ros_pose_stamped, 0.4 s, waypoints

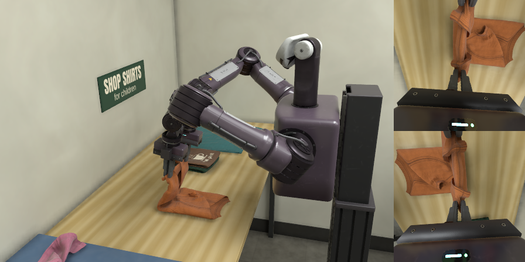R 498 -92 935, 17 -1 -99, 98 -4 17, 7. L 507 49 935, 17 -1 -99, -98 6 -17, 7. Base. Camera 3 1158 1539, 31 -89 -35, -95 -32 -4
right_pose: {position: {x: 0.4982, y: -0.0923, z: 0.9354}, orientation: {x: 0.720, y: 0.688, z: 0.058, w: 0.061}}
right_gripper: {position: 0.0070}
left_pose: {position: {x: 0.5068, y: 0.0487, z: 0.9352}, orientation: {x: -0.684, y: 0.725, z: -0.060, w: 0.058}}
left_gripper: {position: 0.0068}
base: {forward: 0.0000, left: 0.0000, turn_left: 0.000}

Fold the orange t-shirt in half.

right_pose: {position: {x: 0.4941, y: -0.0924, z: 0.9381}, orientation: {x: 0.720, y: 0.689, z: 0.060, w: 0.062}}
right_gripper: {position: 0.0047}
left_pose: {position: {x: 0.5028, y: 0.0489, z: 0.9376}, orientation: {x: -0.684, y: 0.725, z: -0.061, w: 0.059}}
left_gripper: {position: 0.0045}
base: {forward: 0.0014, left: 0.0000, turn_left: 0.000}
